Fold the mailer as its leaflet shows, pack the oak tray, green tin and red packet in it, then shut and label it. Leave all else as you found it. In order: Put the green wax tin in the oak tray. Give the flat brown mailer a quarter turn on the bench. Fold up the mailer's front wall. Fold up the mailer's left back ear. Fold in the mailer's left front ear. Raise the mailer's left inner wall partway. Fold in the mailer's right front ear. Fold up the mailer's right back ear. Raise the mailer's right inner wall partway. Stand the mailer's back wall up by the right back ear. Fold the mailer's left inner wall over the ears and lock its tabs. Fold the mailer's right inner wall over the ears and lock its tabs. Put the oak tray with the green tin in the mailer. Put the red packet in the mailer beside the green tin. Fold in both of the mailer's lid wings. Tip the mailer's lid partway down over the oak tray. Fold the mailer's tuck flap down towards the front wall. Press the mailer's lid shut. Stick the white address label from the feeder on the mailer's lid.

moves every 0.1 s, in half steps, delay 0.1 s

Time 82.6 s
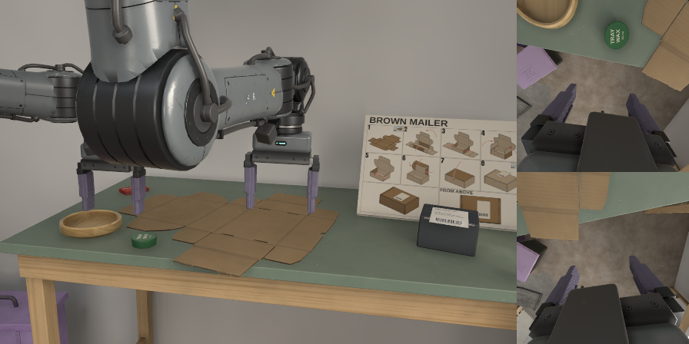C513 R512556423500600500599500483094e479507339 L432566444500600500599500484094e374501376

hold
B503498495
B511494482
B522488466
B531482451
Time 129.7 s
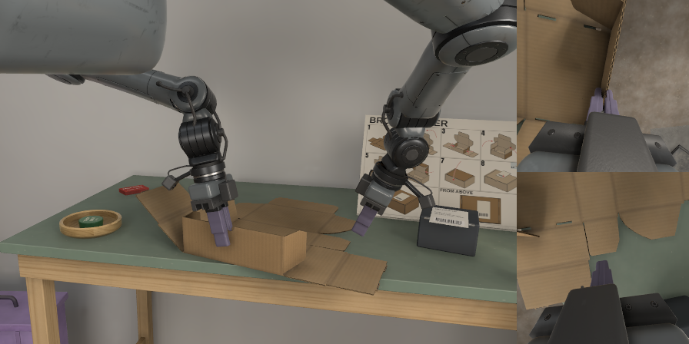C513 R558585465471592527542487590000e565482381 L486582445524596489457500410007e402493472

R496534500 L496488500494500490500
R492508502 L498490501495500491500
R482500509 L500494500
R476490510
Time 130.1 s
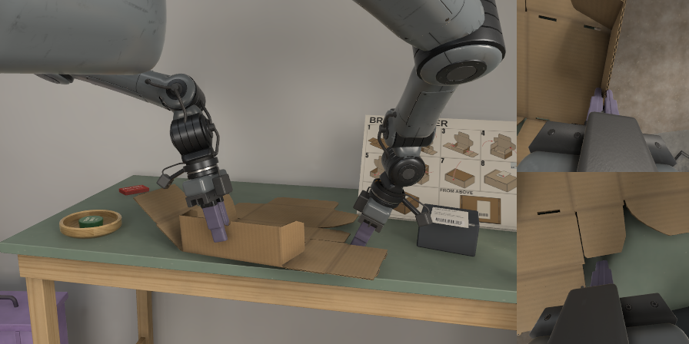C513 R556591466472592528542486589000e561487384 L485580445530594486457500410007e396493473

R479470508
R482456509 L502502499498500501500
R472454515 L506506499500500504500
R458464519 L505510497501502506500
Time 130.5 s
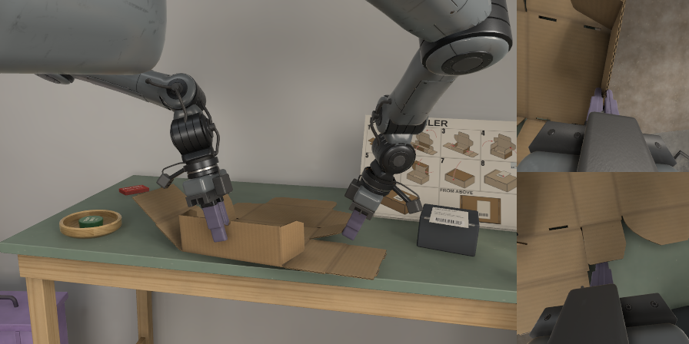C513 R552585468472592528543486589000e562484383 L485580445529595486458500409007e396492473

R448476522 L503512498501502506500
R440490528e482494520 L503510498502502503500
R437500531e473502528 L502508499502502503500
R441510534e465512531
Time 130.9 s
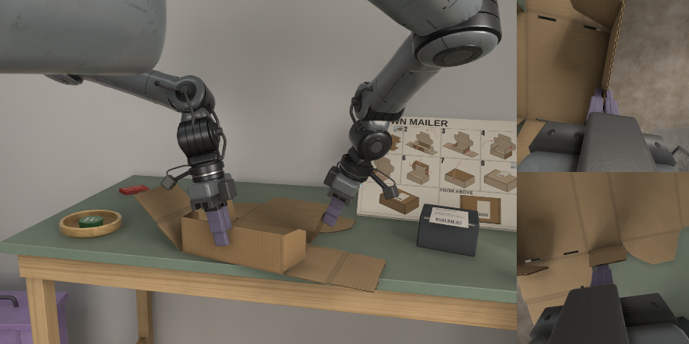C513 R540580473472592528543486589000e561482386 L486582445524597490458501409007e401493472

R447522532e460516534 L499502498498502501500
R443532530 L499502498
R434540531
R446534526
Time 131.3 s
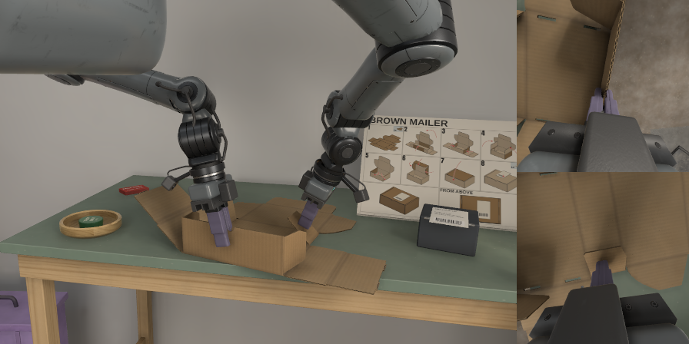C513 R527585481472592527542486590000e552485394 L486583445524597490458501409007e402493472

R474516511
hold
hold
R500502500
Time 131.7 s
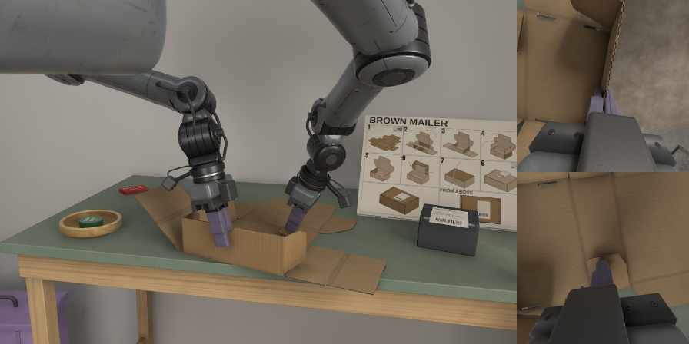C513 R522588483472592527542486590000e545489398 L486583445524597489458500409007e402493472

R500492500
R500440500500500504500
R506392491500500507500
R532398457498498508500e577440450
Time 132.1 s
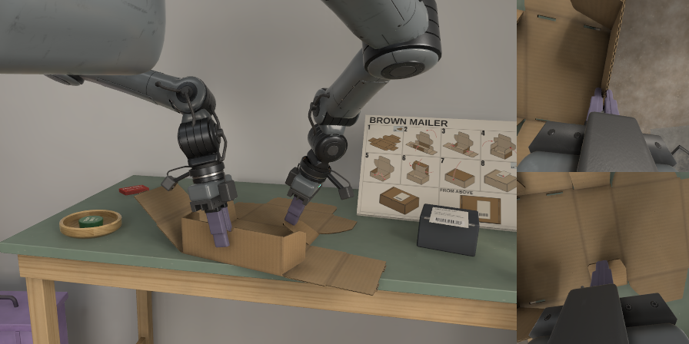C513 R522580483470591528543487589000e548486397 L486583445524597489457500409007e402493472

R555432417497498511500 L502498499
R570468392497498511500 L500488496505500497500
R575488386498498508500 L499476494510500494500
R576496383496498509500 L497470495512500493500
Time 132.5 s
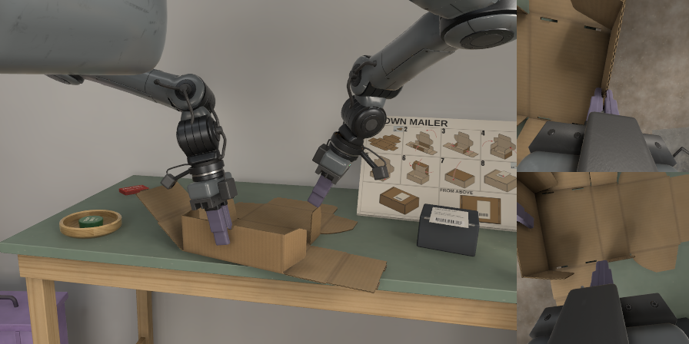C513 R534567464464589526543491590000e567477380 L486581444525596492458504410007e402493472

R579496384497498511500 L497470495512500493500e491482508
R580496385499498510500 L497470495512500493500
R577498385498500508500e532480399 L497470495512500493500
R574512387496500509500 L497470495512500493500
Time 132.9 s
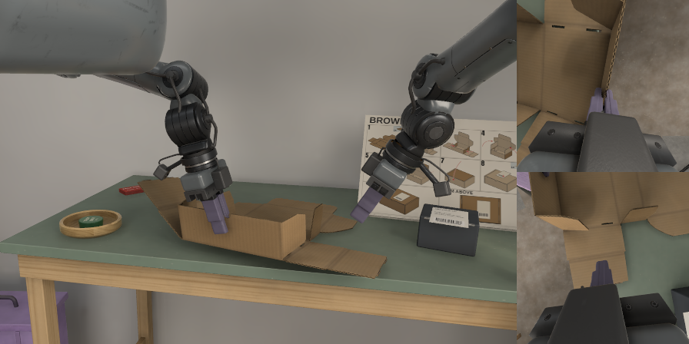C513 R552566439457587525542495590000e578475356 L485574443531595502458515410007e400489474

R566530401496498509500 L500470496512500493500
R535568439498498508500 L500472496510502494500
R501596483500498507500 L498478497509502495500
R473592510 L497488502505500497500
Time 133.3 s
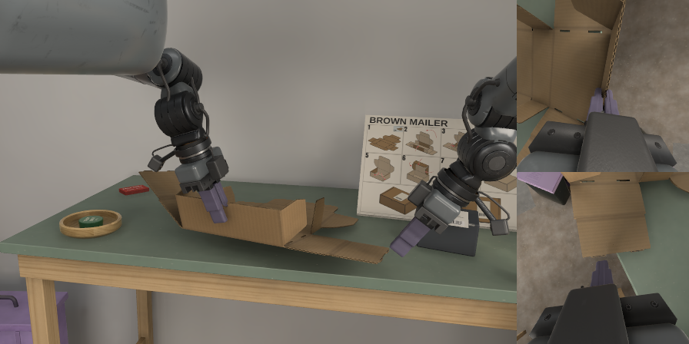C513 R563574421452585523542499591000e581475342 L485568442535593510459524412007e399487474

R460564520 L498498501
R467510515 L502514499
R478462511 L502528499
R477434512e511466487 L503538498500500500500
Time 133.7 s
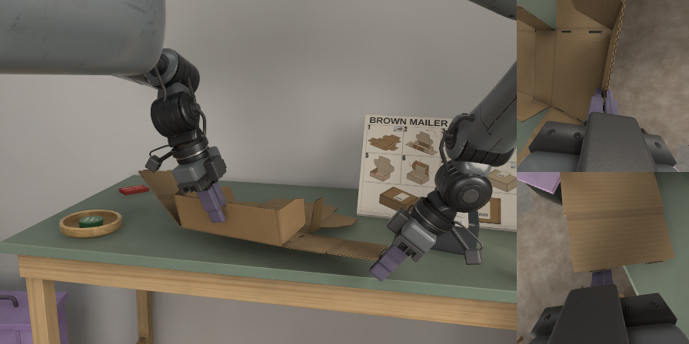C513 R556585424450584523541500591000e578483348 L485569442536593512459527413007e399488474

R460426520 L500546500501500502500
R440428528 L498550501
R421434536 L500548500502498503500
R412446540 L500536500
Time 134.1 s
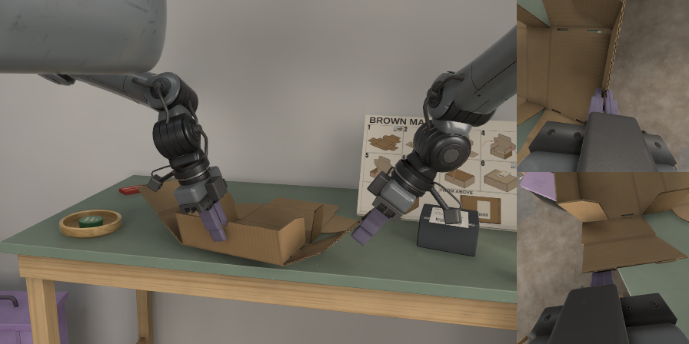C513 R545570429451584523542500591000e580477346 L485579442536592512459528413007e398493472

R413458542 L500522500
R412474540499500503500e490500548 L500512500
R414486539
R418498538
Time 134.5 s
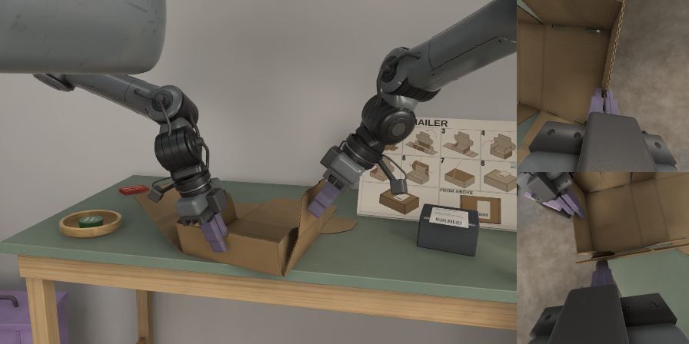C513 R526562438450584522542500591000e579476353 L485583442535593513459528413007e399496471

R429498534
R460456522
R494416518498500497540
R530440545493500481540e486446558
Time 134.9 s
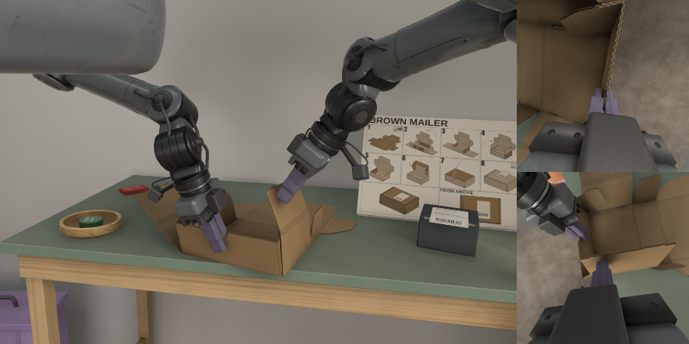C513 R513555444450584522542500591000e576477362 L485583442535593513459528413007e399496471

R554490577485500464540 L500500500497502502500e508492502
R566524596481500458540 L499500506485502509500
R565540594480500456540 L502500511473502514500
R560542578480500460540e396482622 L503498512472500515500
